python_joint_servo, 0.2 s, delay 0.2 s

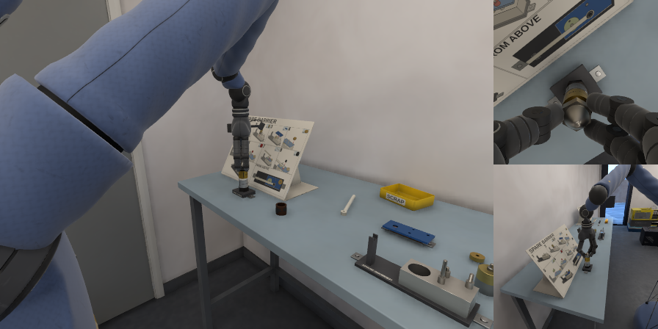R joints 130 3 -121 94 -59 38 -45, 740 132 117, 0 0 -100, -70 -71 0, 20, tips 0 -23 176, 15 20 178, -15 20 178. Torso joints 533. Base. Camera 141 -574 389, 63 72 -28, 74 -67 -3
arm.servo_j([2.272, 0.050, -2.114, 1.633, -1.028, 0.665, -0.792])
arm.gripper.move(0.020)
arm.move_thumb(0.000, -0.023, 0.176)
arm.move_index(0.015, 0.020, 0.178)
arm.move_middle(-0.015, 0.020, 0.178)
torso.move(0.533)
base.move(0.000, 0.000, 0.000)

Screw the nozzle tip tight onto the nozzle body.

arm.servo_j([2.205, 0.078, -2.018, 1.615, -1.157, 0.610, -0.044])
arm.gripper.move(0.006)
arm.move_thumb(0.000, -0.011, 0.171)
arm.move_index(0.015, 0.010, 0.174)
arm.move_middle(-0.015, 0.011, 0.175)
